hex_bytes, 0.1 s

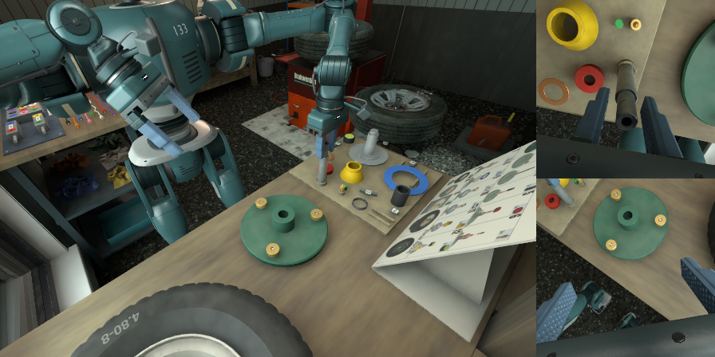R -174 236 418, 54 84 -2, -5 1 -100, 110. L 132 398 561, 0 100 0, -74 0 -67, 34. Base. Camera 526, -4 66 75, 100 6 0

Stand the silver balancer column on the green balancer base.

800800800800800800000800800800800800800B12800800800
